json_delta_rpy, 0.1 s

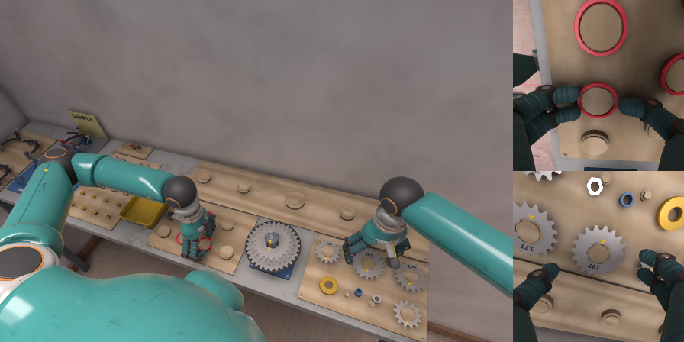R 392 -279 62, 1 4 -100, -37 93 3, 90, tips 0 -54 145, 12 53 147, -12 53 147. L 311 146 7, -1 -1 -100, 100 0 -1, 37, tips 0 29 130, 12 -26 131, -12 -26 131. Base. Camera 13 -206 749, 59 31 -74, 36 -93 -10

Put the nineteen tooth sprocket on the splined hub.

{"left": {"grip": 0.24, "thumb": {"thumb_x": 0.0, "thumb_y": 6.4, "thumb_z": -1.0}, "index": {"index_x": 0.0, "index_y": -7.1, "index_z": -0.5}, "middle": {"middle_x": 0.0, "middle_y": -7.3, "middle_z": -0.4}}}
